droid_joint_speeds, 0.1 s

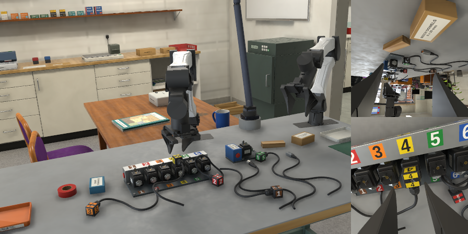R joints -16 35 62 82 91 -26, 423 -427 107, 0 -2 -100, -17 99 -2, 44. L joints 47 -41 142 34 84 -14, 218 119 114, 41 -59 -70, 87 48 10, 75. Camera 1514 -615 551, -94 17 -29, 19 98 -6

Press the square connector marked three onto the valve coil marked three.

[-0.20, 0.17, -0.60, -0.06, -0.07, 0.13, 0.41, 0.00, 0.00, 0.00, 0.00, 0.00, 0.00, 0.00]
